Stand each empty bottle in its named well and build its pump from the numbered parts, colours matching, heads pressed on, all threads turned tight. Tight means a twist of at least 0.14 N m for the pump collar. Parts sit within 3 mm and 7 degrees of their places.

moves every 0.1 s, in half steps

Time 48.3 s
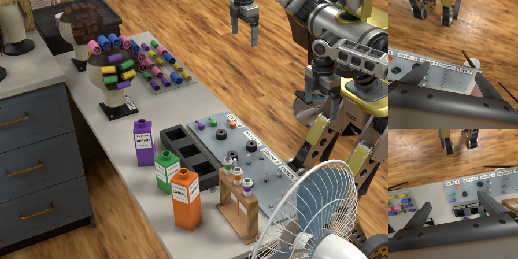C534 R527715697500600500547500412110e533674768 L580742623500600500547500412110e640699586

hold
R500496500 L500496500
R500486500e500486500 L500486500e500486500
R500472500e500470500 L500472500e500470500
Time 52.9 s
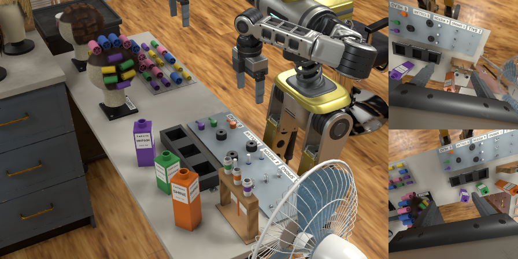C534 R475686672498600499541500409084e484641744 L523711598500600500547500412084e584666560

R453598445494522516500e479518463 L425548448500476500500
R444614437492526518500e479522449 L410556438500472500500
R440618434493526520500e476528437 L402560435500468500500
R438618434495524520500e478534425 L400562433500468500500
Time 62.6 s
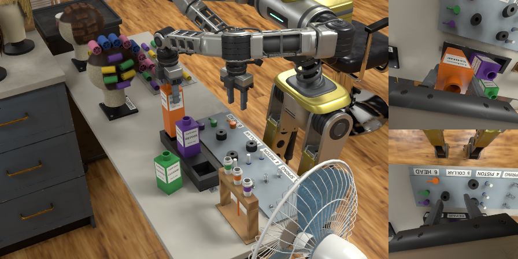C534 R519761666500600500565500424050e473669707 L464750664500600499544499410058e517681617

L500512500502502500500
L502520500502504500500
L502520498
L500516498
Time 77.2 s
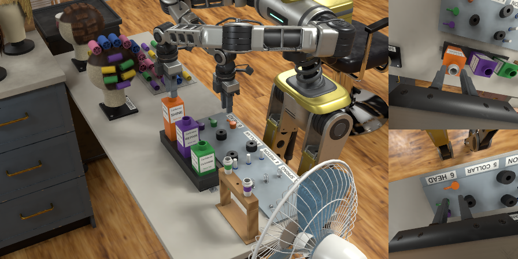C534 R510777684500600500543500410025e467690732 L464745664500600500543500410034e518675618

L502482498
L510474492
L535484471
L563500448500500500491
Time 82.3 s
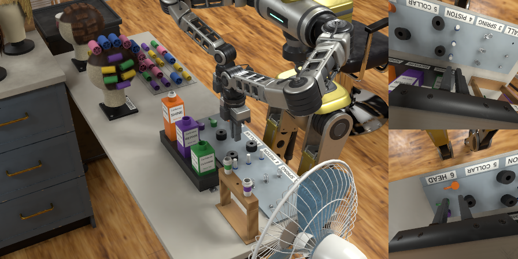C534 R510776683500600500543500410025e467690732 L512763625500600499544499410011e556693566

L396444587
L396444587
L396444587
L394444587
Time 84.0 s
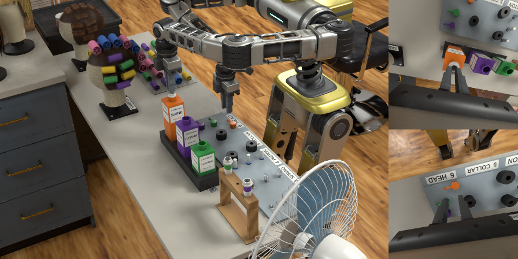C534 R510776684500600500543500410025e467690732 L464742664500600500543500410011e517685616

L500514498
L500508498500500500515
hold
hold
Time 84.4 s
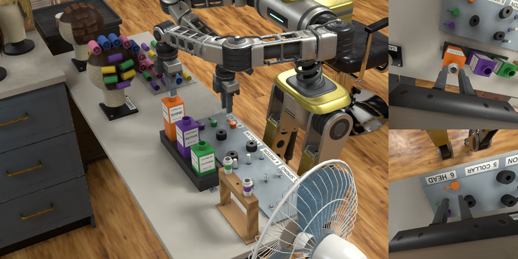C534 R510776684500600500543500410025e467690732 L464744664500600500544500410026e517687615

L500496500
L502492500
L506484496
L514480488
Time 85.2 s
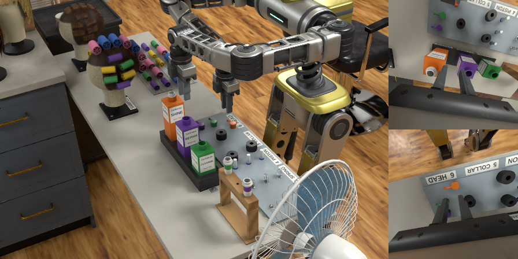C534 R510776683500600500543500410025e467690732 L475743655499600500544501410029e524686597

L600556419e569516396
L602560419
L602564419
L598564419
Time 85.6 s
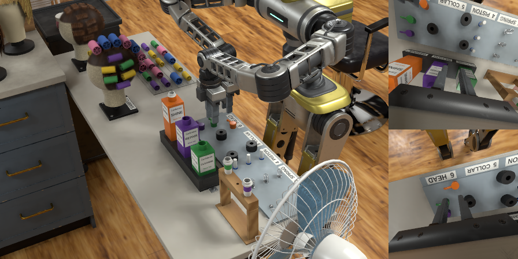C534 R510776683500600500543500410025e467690732 L497755637499600500544501410029e540691576

L598564421
L598564421
L596564421
L594566423
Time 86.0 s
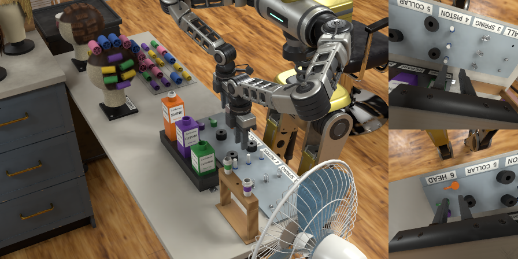C534 R510776683500600500543500410025e467690732 L521771618499600501544501410029e564696562

L584562432
L569556444
L543542465
L522528483
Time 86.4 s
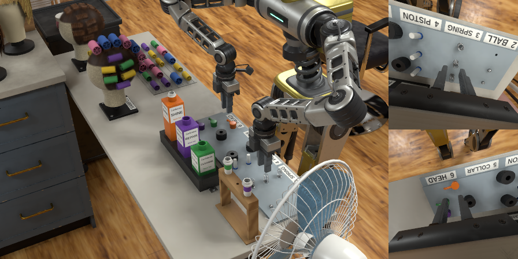C534 R510776683500600500543500410025e467690732 L535782606500600501544501410029e582699558

L506516494
L500510498
hold
hold
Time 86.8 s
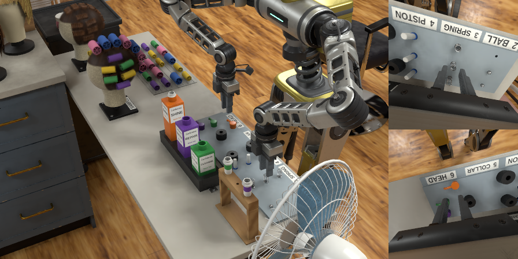C534 R510776683500600500543500410025e467690732 L537786605500600500544500410029e583700558

hold
L500512500e492498500
L498526500
L498524500
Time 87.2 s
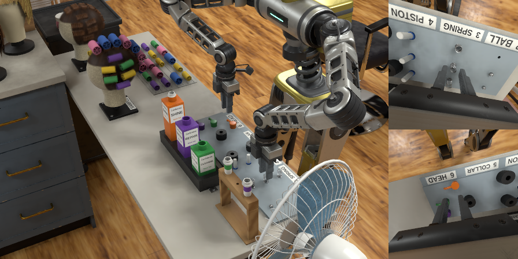C534 R510776683500600500543500410025e467690732 L537789605500600500544500410029e581700559

L500514500500500500483
hold
L500502502
hold
L500498502
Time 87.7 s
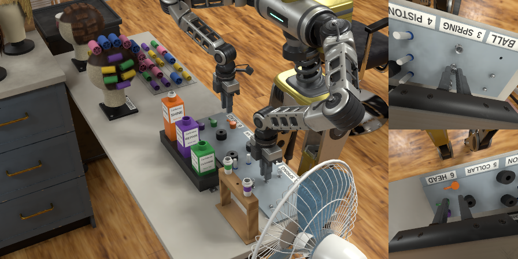C534 R510776683500600500543500410025e467690732 L536790605500600500544500410015e580701559

L500486500500500500496
L498472502
L482460514
L463452529
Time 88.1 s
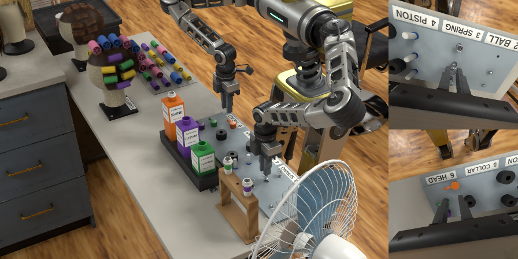C534 R510776683500600500543500410025e467690732 L535785606499600500544500410015e580699559

L437440550
L418430566
L410428574
L408430576e389472547
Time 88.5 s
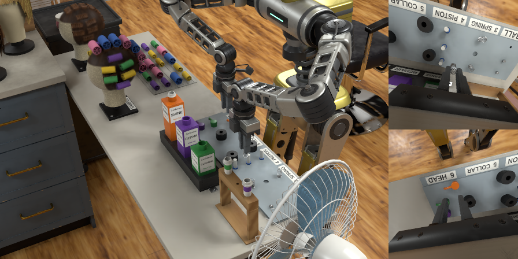C534 R510776683500600500543500410025e467690732 L519770620500600500544500410015e560696564

L406432575
L406432575
L406432577
L406432577
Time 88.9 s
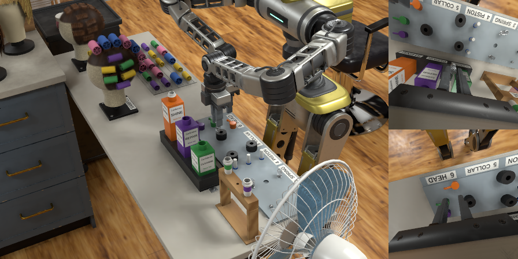C534 R510776683500600500543500410025e467690732 L498755636500600500544500410015e539690577

L406432577
L406434579
L406438579
L408442574
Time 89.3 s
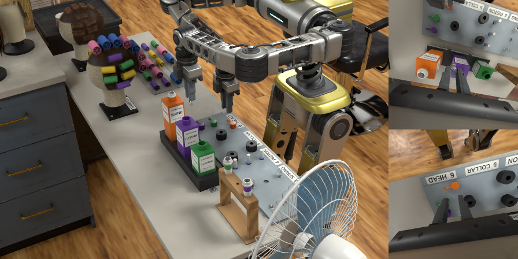C534 R510776683500600500543500410025e467690732 L478741653501600500544500410015e524684598

L424456560
L443472544
L465490525
L482504510
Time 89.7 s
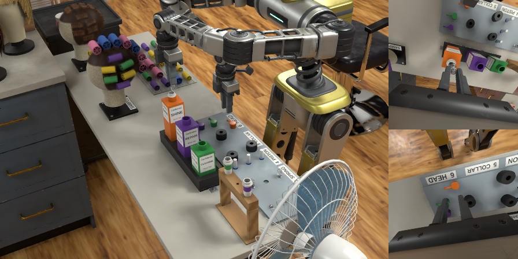C534 R510776684500600500543500410025e467690732 L465734664500600500544500410015e518681615

L492510502
hold
L500504500
hold
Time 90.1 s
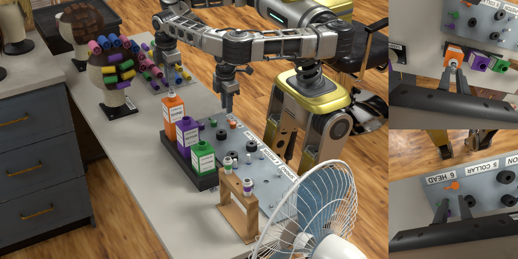C534 R510776683500600500543500410025e467690732 L464735664500600500544500410015e518682616

hold
hold
L498502498
L496506496
L498510498
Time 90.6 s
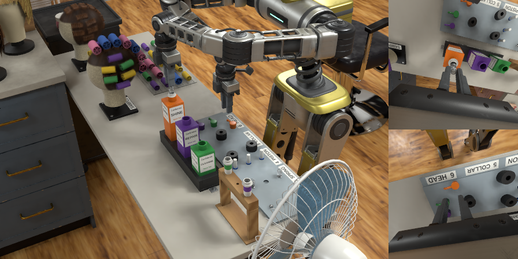C534 R510776684500600500543500410025e467690732 L464736664500600500544500410015e517682616

L500512500
L500512500
L500510500
hold
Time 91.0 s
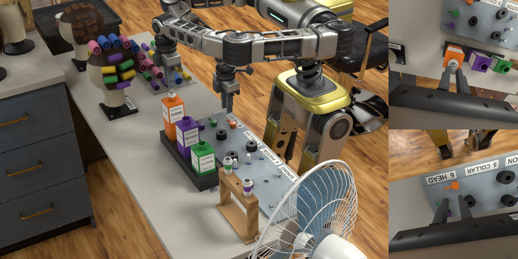C534 R510776684500600500543500410025e467690732 L464737664500600500544500410015e517683616

hold
hold
hold
L500494498
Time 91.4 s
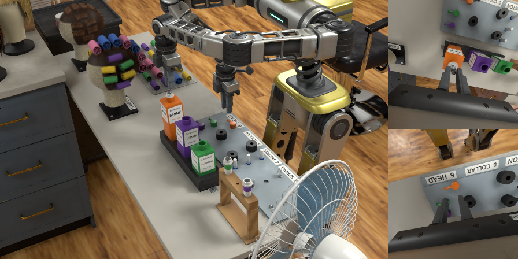C534 R510776684500600500543500410025e467690732 L464738664500600500544500410015e517683616

L500486498
L500484500
L500490500
hold
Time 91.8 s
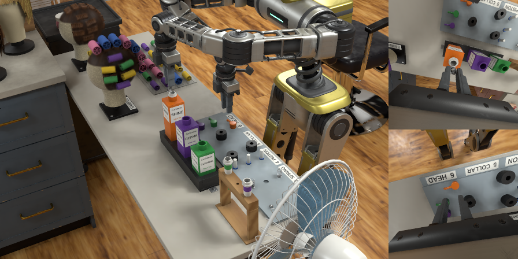C534 R510776683500600500543500410025e467690732 L464735664500600500544500410015e517682616

hold
hold
hold
L500500502502502496500
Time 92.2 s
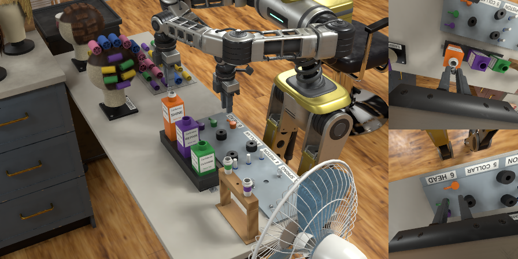C534 R510776683500600500543500410025e467690732 L464735664500600500544500410015e517682616

L502502502507502480500
L502504502515500464500
L502508502513500468500
L502510502
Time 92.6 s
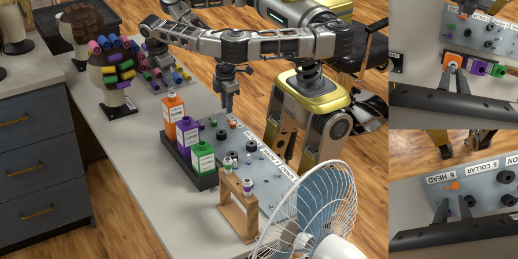C534 R510776684500600500543500410025e467690732 L464736664520598508543499410015e516685624

L502512502
L500510500500500500500
L500508498
hold
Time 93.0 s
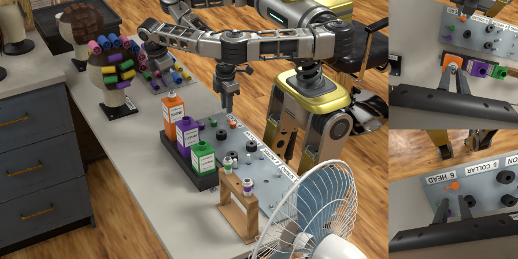C534 R510776683500600500543500410025e467690732 L464738664521597508543499410015e516686625

L500500500
hold
hold
L500508500
L500520500
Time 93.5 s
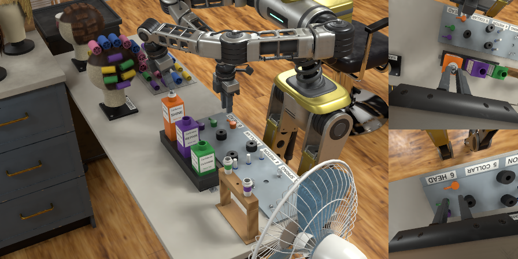C534 R510776683500600500543500410025e467690732 L464739664521597508543499410015e516686625

L500526500
L500522500500500500513
L500512498
hold
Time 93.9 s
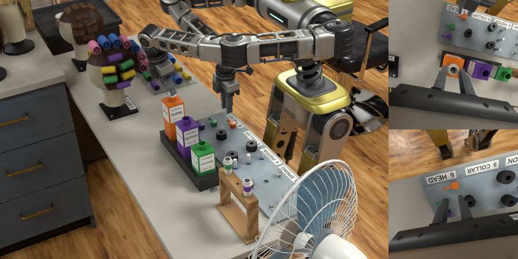C534 R510776683500600500543500410025e467690732 L464743664521597508543499410028e516689625

L498498500
L498496500
R504500488 L502492492
R507502472 L507486480500498502500
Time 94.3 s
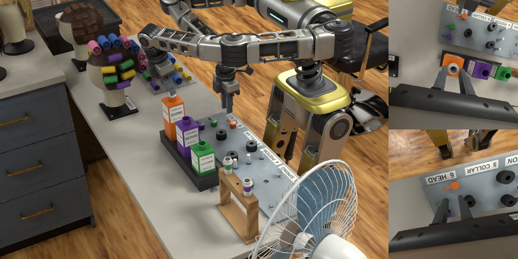C534 R510776683500600500543500410025e467690731 L464743664521597508543499410028e516688624

R514502442 L519484453500496502500
R524502407 L532484425498496504500
R531504385 L542490407498494504500
R535504377 L545494405498494504500
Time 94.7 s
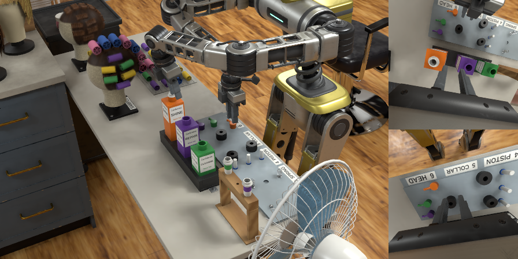C534 R515777664500600500543500410025e469694713 L470740649517598508546499411028e521686604

R535506375 L538496423498494504500
R533508375 L527498449
R529512387 L513500474
R524514407 L504500490
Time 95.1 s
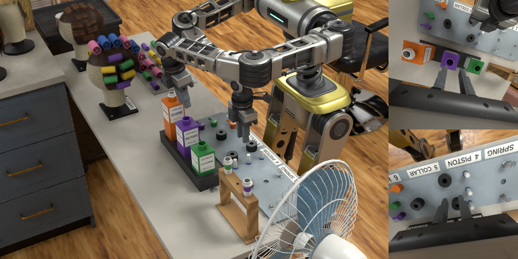C534 R522779638500600501543501410025e480699691 L476739637515599508549499413028e527686591

R516518440
R507518470
R500516488
R498510498
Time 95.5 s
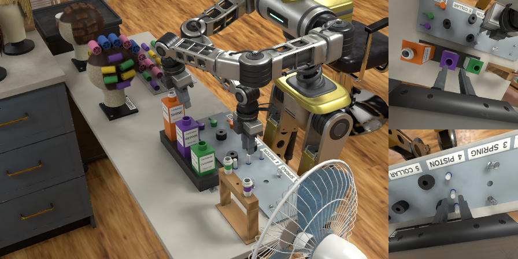C534 R525783629500600500543500410025e485703684 L476739637515599508549499413028e527686591

R498506500
hold
hold
R500502502 L502500498500498500506
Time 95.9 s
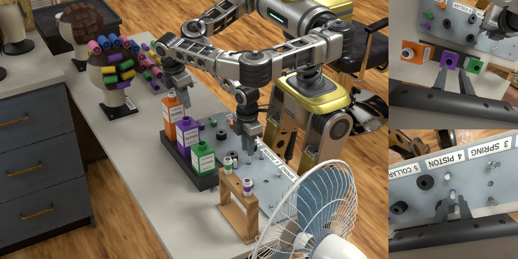C534 R525783629500600500543500410025e485703684 L476739637516599508549499413028e527686591

R502512502 L510500482500498502500
R502524502 L521502459498498502500
R502526502 L538502425498496504500
R502524502 L551502397498492506500
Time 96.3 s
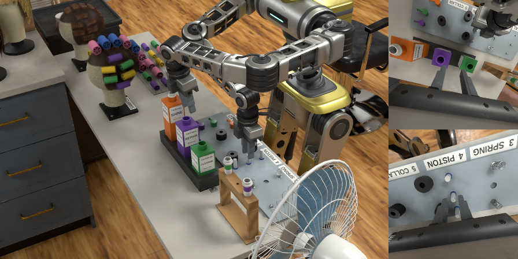C534 R525787630500600500543500410025e486705684 L480739630514599507550499413034e533686583

R502516500 L559502380496492506500
R500508498500500502484 L561502376496492504500e598490423
L563502374496492504500e602492433
L563502374496492506500
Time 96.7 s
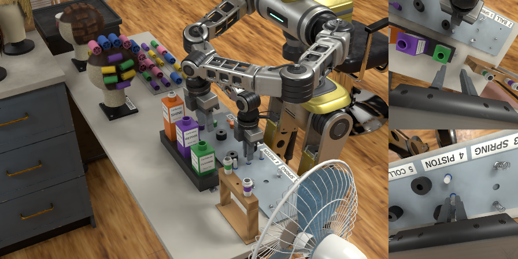C534 R525790630499600500543500410011e487706684 L494740601508600505556500417034e554685566

L563504374496492506500
R500498500500500500497 L563504374496492504500
R500480502 L563506372494492504500
R494458504 L561508376494490506500
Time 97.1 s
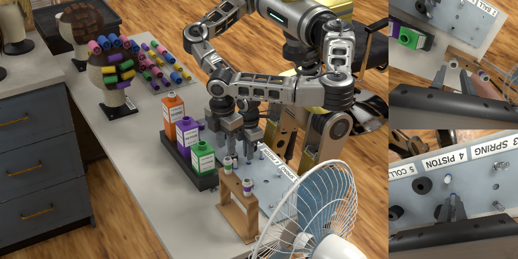C534 R525788630499600500543500410011e486706684 L508741573503600503561500421034e577686558

R468432517 L555510388496492504500
R441414534 L546514407496494504500
R417406544 L528516441
R407408552 L515516472498498500500
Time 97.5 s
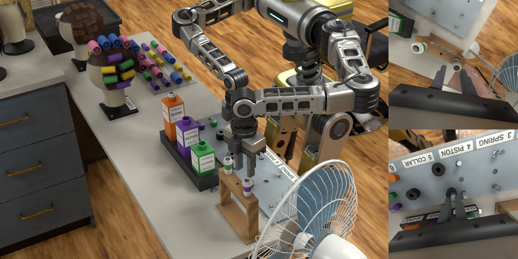C534 R513771636499600500543500410011e477694694 L518744553500600500565500424034e590688557

R401412557 L504512490
R397416557 L500508498
R397418557
R397420557
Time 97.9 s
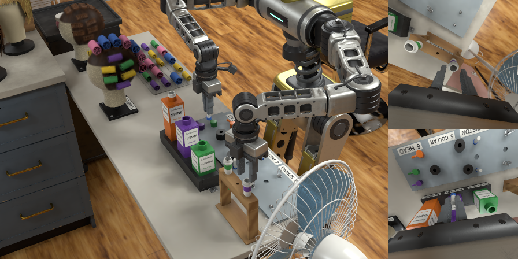C534 R491752648499600499543500410011e469682715 L519745552500600500565500424034e590688557

R396422559
R395426557e498464578
R411442548e502474560
R433460538502500500500e503484540
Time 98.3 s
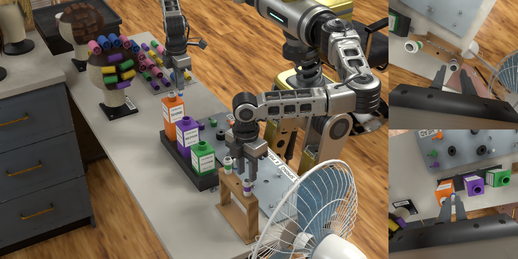C534 R470736660499600499544500410011e468675732 L518745552500600500565500424034e590688557

R459484523e503492522
R478502513
R492508504500500500500
R498506500
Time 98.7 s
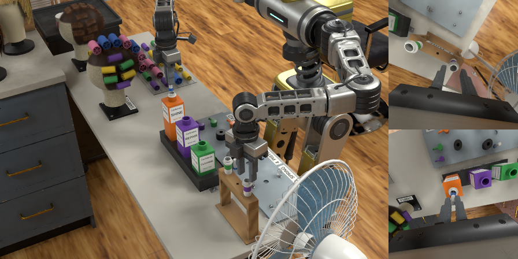C534 R464735664500600500544500410011e468674736 L519745552500600500565500424034e590688557

hold
hold
R500502500
hold
hold
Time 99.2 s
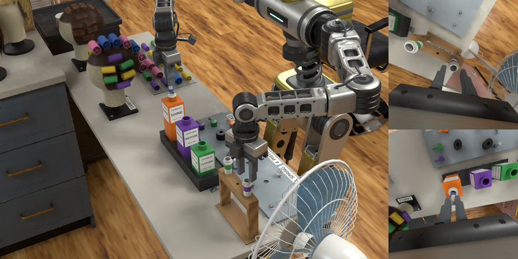C534 R464735664500600500544500410011e468675736 L519745552500600500565500424034e590688557

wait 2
R502504500
R504506500
R504510500
R502512500
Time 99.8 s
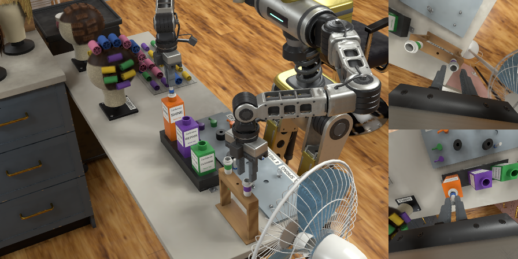C534 R464736664500600500544500410011e468675736 L519745552500600500565500424034e590688557

R500516502
R500518502
R500518500
R500516500
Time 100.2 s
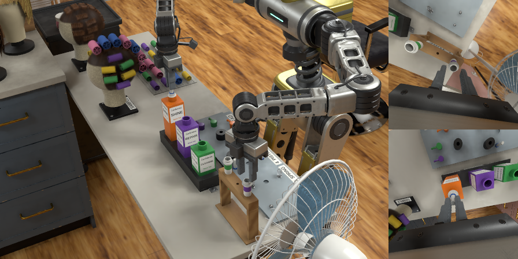C534 R464739664499600500544500410011e468677736 L519745552500600500565500424034e590688557

hold
hold
hold
R500504500500500500514 L500514498
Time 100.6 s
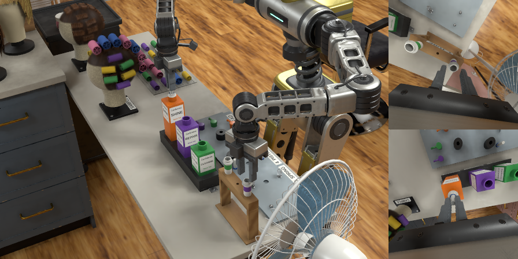C534 R464740664500600500544500410016e468677736 L519746552500600500565500424034e590688557

L500528498500498502500
R500498500 L500526500
R500492500 L500516500500500500484e500498500
R500476500 Le500496500
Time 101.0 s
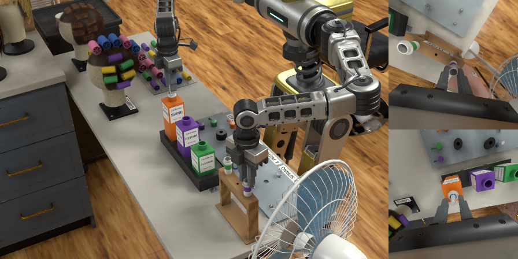C534 R464739664500600500544500410025e468677736 L519750552500600500565500424020e590689557

R504466500
R522478501
R542502505502500500525 L500498500500500500496
R566542506 L500478500
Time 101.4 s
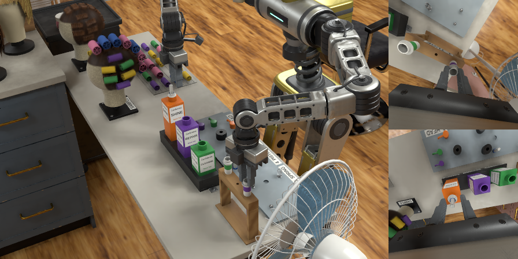C534 R471737665499600500544501410048e468675736 L519750552500600500565500424020e590689557

R586580508 L500450500
R596600509 L500410500
R594606509 L500380500
R588612510e499556462 L500378502
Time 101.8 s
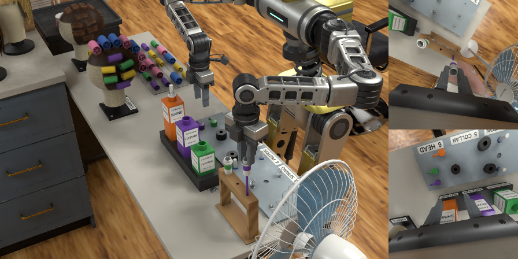C534 R491759667499600501544501410050e467684732 L519729552499600500565500424020e590685557

R580616508e501562460 L498396506e486466502
R562610506e505568464 L487424526500502500500
R542600505e507564474 L473450555500504500500
R520572501 L456468589500508500500
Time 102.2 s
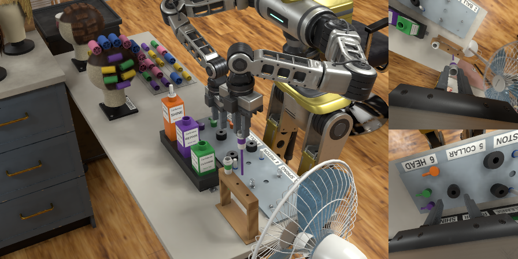C534 R503782668500600501544501410050e468698724 L515714560499600500564500423020e586679558

R506542500 L441476618500510500500
R500520500 L437484632502512500500e416476518
R498510500 L437488632502512500500e411474526
L437492632502510500500e405480535
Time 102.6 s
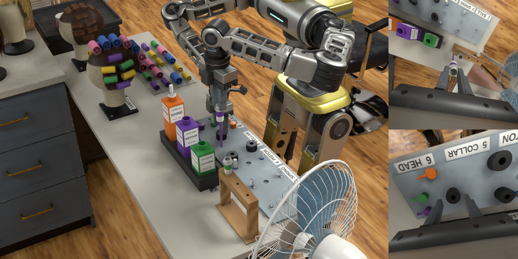C534 R503786668500600501544501410050e469701723 L501710588500600500557500418020e568674561

L436494634500512500500e401482545
L435496632500512500500e399482557
L435498632502510502500e402486567
L437504632502512502500e406488577
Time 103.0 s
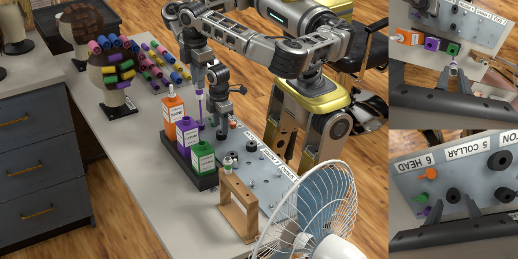C534 R503786668500600501544501410050e469702723 L489709614500600500551500414020e546670573

R500500500 L439510628500512500500
L449518607500510500500
L462526579500506502500
L477528543502504502500
